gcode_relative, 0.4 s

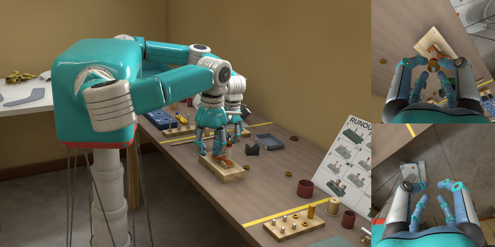R 352 -389 321, 0 1 -100, -74 -67 -1, 28, tips 0 -21 123, 21 0 123, 0 21 123, -21 0 123. L 470 29 165, 0 0 -100, -88 -47 0, 31, tips 0 22 122, 22 0 123, 0 -22 123, -22 0 123. Base. Camera 257 -1311 771, 3 93 -38, 100 -2 3

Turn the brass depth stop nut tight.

T2 G91 G1 X-0.1 Y0.5 Z1.3 A-0.1 B-0.2 C47.0 S31.4
T2 M100 (thumb) 0.0 0.9 1.0
